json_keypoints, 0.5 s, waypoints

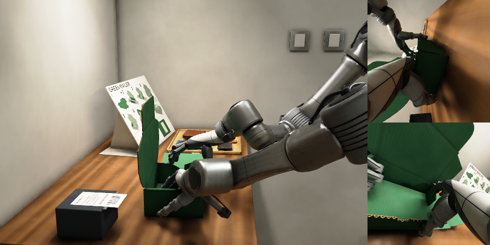R 652 -6 57, 18 -6 -98, 92 -35 19, 104, tips 10 0 135, 25 128 125, 6 133 124, -11 129 121. L 707 180 29, 68 -16 -71, 6 98 -17, 38, tips 14 -24 134, 25 -78 135, 6 -78 135, -11 -78 131. Base. Camera 538 1118 463, 12 -97 -22, -99 -13 -1
{"right": {"points": [630.6, 1.4, 174.7, 595.0, 15.6, 45.3, 708.7, -27.2, 68.5], "thumb": [10.2, -0.1, 135.0], "index": [24.6, 128.0, 124.6], "middle": [6.2, 132.6, 124.3], "ring": [-11.4, 128.8, 121.1]}, "left": {"points": [624.6, 199.8, 114.5, 708.6, 208.7, 24.5, 704.9, 151.4, 34.2], "thumb": [14.1, -23.6, 134.4], "index": [24.9, -77.8, 135.4], "middle": [6.1, -78.1, 135.1], "ring": [-11.1, -78.4, 131.1]}, "base": [0.0, 0.0, 0.000]}

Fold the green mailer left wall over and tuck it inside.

{"right": {"points": [631.9, 0.8, 172.8, 594.9, 15.5, 43.8, 709.0, -27.2, 65.6], "thumb": [10.1, -2.7, 134.4], "middle": [6.6, 129.2, 125.9], "ring": [-11.4, 128.5, 121.0]}, "left": {"points": [623.9, 200.4, 120.0, 709.6, 209.8, 31.6, 705.7, 152.6, 40.9], "thumb": [14.0, -23.6, 134.4], "index": [25.0, -77.7, 135.3], "middle": [6.1, -78.9, 134.9], "ring": [-11.1, -78.0, 131.2]}}
